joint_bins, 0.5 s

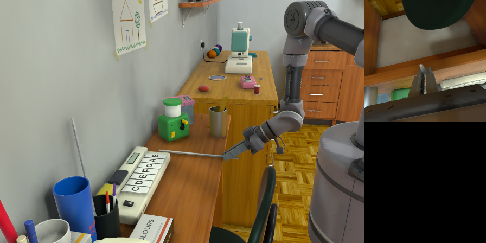R joints 12 69 113 -42 -63 15, 519 78 9, 53 59 -61, -74 67 0, 7. Torso joints 208. Camera -295 720 571, 81 -45 -38, -50 -86 -3

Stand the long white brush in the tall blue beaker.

128 114 138 124 131 132 0 128
